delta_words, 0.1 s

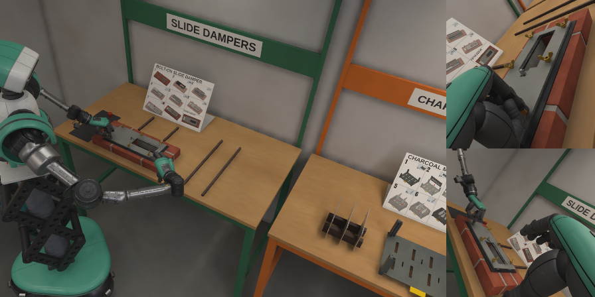R -204 1159 1166, -31 76 57, -35 -65 68, 96, tips 15 -8 124, 21 102 125, 4 103 125, -13 103 121, -27 98 105. L -518 1324 1561, 34 94 -4, -93 33 -17, 0, tips 21 -45 80, 17 -54 126, 6 -44 74, -10 -40 66, -22 -39 60. Base. Camera 1397, 5 66 75, 100 -8 0

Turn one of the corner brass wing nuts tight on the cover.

R left 1 near 1 tipaway 0 open 1t500500500m500501500r500501501l499503498 L left 13 down 1 near 1 tipaway 0t500500500i501504499m500500500r500500500l500500500 B500500500
